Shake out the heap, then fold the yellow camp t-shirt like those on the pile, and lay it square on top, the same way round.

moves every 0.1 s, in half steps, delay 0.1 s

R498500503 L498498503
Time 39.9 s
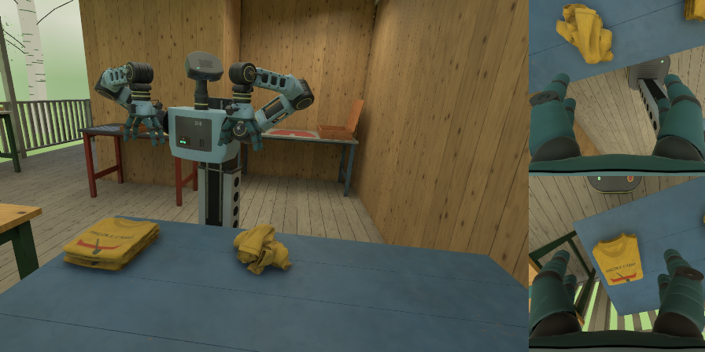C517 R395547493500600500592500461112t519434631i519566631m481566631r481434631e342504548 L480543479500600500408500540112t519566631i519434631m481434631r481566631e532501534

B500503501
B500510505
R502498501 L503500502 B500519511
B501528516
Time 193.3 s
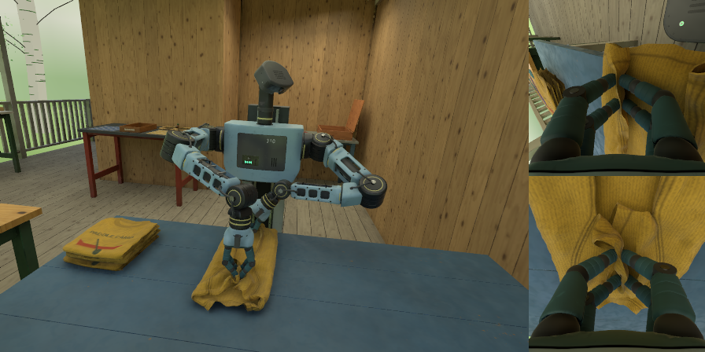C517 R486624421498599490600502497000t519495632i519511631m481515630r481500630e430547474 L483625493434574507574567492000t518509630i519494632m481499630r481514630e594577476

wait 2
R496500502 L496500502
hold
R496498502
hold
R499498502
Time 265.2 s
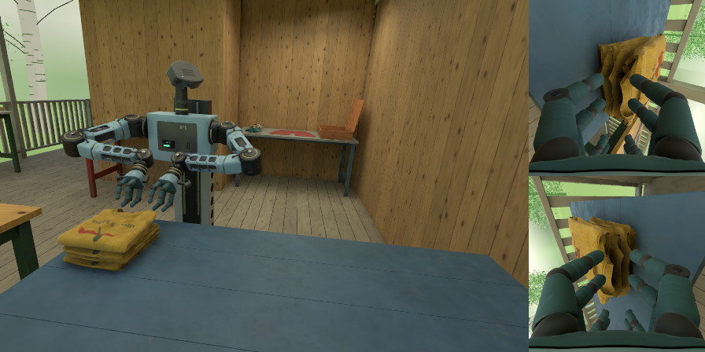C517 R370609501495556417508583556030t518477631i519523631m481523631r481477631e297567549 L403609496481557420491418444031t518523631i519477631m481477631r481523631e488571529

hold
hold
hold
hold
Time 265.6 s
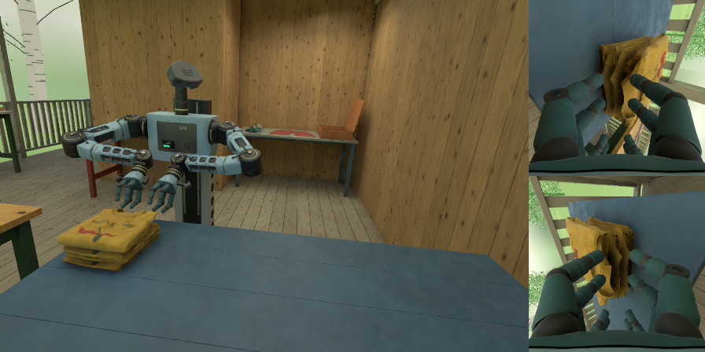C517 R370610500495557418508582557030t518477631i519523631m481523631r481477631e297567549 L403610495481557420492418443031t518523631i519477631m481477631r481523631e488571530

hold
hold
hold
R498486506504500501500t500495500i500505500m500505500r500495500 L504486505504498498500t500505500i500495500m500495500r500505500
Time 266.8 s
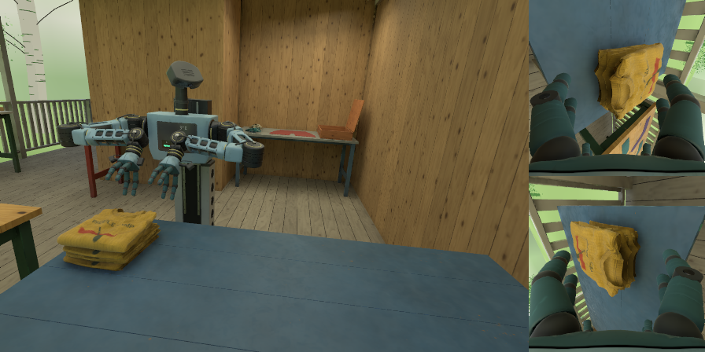C517 R366592503496572431509569572112t518434631i519565632m481565631r481435632e293556551 L407592498488572432491431428112t518566631i519435631m481435632r481565632e489561528

R480430491523504502500 L518430488523496492500
R479432485523504502500 L518432481522496493500
R478434480523504502500 L517432475522498493500
R476434471525502503500 L517434468522498493500
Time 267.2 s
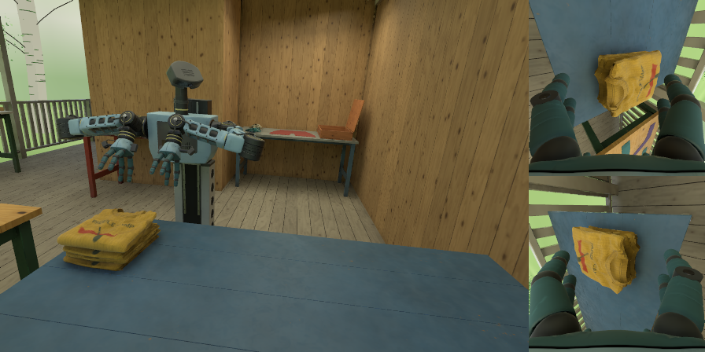C517 R362580501494582443509557581112t518434631i519566631m481566631r481434631e293549551 L411580496493582443490443418112t518566631i519434631m481434631r481566631e488554527

R475434466524502504500 L518436464523498492500e491430499
R473436462522502503500 L517436458521496490500e486420500
R474438460522504503500e525456488 L516436453520496492500e484422501
R474444460520504502500e525448493 L515442454519496494500e476438500
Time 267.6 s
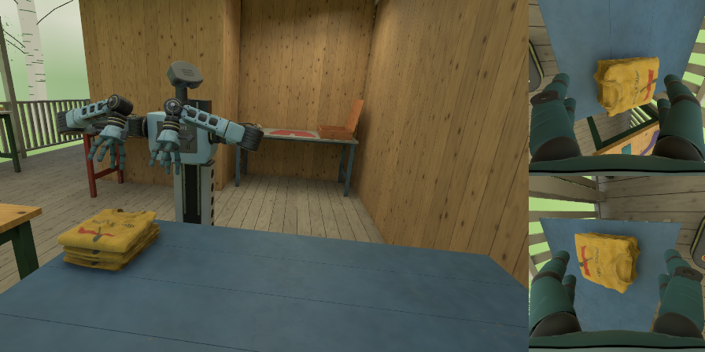C517 R358569495492590457509544589112t518434631i519566631m481566631r481434631e296543549 L414569489498590456489456411112t518566631i519434631m481434631r481566631e486544526

R476450461518504503500e525446496 L514450456516498494500e476448500
R483460469513502502500e522456496 L511460464513498495500e476458500
R486470478509502501500e517468497 L508470474509498497500e480468501
R492482490 L505484486
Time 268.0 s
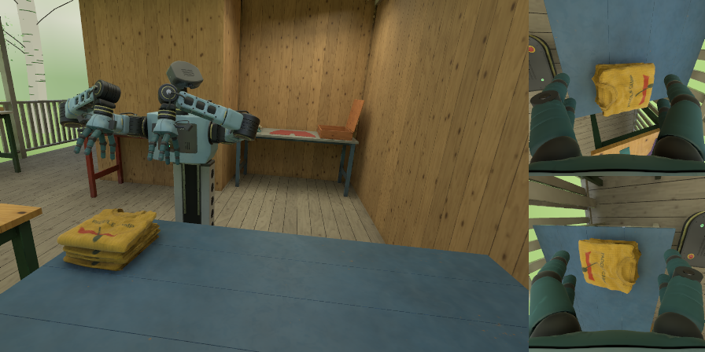C517 R354560488490594469511532594112t518434631i519566631m481566631r481434631e301534547 L416560481502594467489467406112t518566631i519434631m481434631r481566631e482534526

R495492497 L502492497
hold
hold
hold
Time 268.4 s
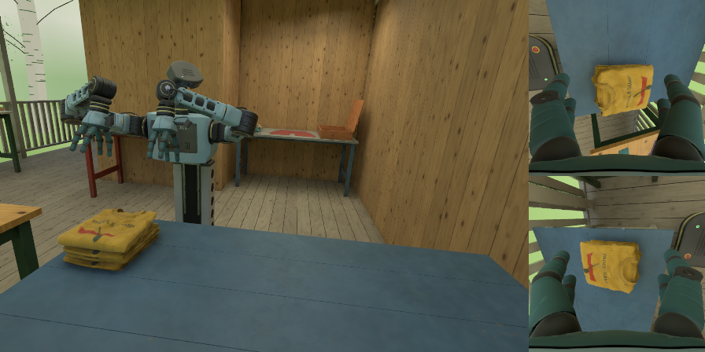C517 R352557487490595470511531595112t518434631i519566631m481566631r481434631e302532547 L417557479503595469489470405112t518566631i519434631m481434631r481566631e481531526

hold
hold
hold
hold
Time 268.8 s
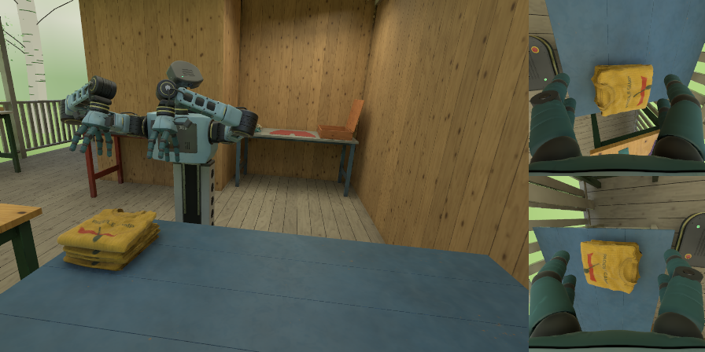C517 R352558487490595470511531594112t518434631i519566631m481566631r481434631e302532547 L417557479503595469489469405112t518566631i519434631m481434631r481566631e481531526

hold
hold
hold
hold
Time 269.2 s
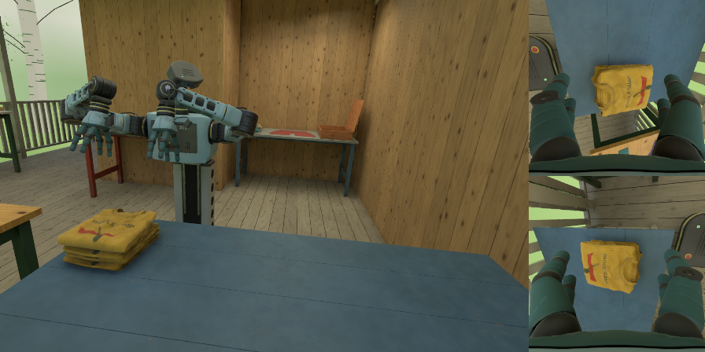C517 R352558487490595470511531594112t518434631i519566631m481566631r481434631e302532547 L417558479503595469489469405112t518566631i519434631m481434631r481566631e481531526

done
